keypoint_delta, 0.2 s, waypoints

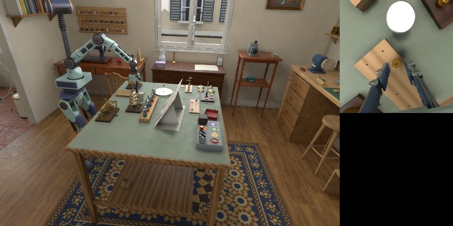R -320 831 1845, 0 100 0, -53 0 -85, 39. Base. Camera 890, 1 50 87, 100 -2 0

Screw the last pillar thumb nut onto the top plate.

R501503500500501500499501500 B500500500
